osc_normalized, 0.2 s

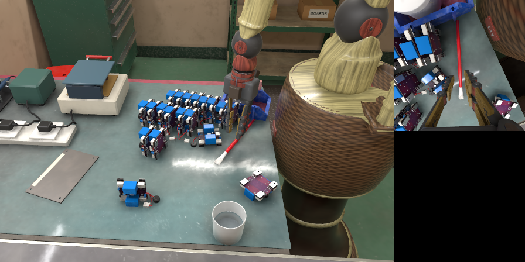R 336 60 62, 5 9 -99, -87 50 1, 28. Camera 407 876 722, 5 -77 -64, -100 -6 0

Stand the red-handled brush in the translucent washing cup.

[-0.003, 0.000, -0.133, -0.004, 0.002, 0.006, 0.58]
